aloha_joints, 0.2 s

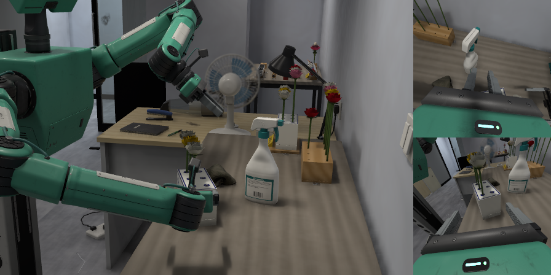R joints 81 53 -100 79 -13 74 -105, 602 -225 138, -24 94 -25, 97 25 2, 110. L joints 122 17 -109 111 -112 81 105, 610 24 299, 73 12 -67, 16 -99 -1, 26. Torso joints 585. Base. Camera 931 -1322 630, -24 93 -29, 97 26 1
[2.126, 0.305, -1.902, 1.945, -1.963, 1.419, 1.839, 0.24, 1.420, 0.927, -1.739, 1.373, -0.222, 1.300, -1.841, 1.00, 0.585, 0.000, 0.000, 0.000]

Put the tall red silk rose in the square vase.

[2.121, 0.411, -1.929, 1.924, -1.993, 1.341, 1.715, 0.24, 1.419, 0.926, -1.739, 1.373, -0.222, 1.301, -1.841, 1.00, 0.585, 0.000, 0.000, 0.000]
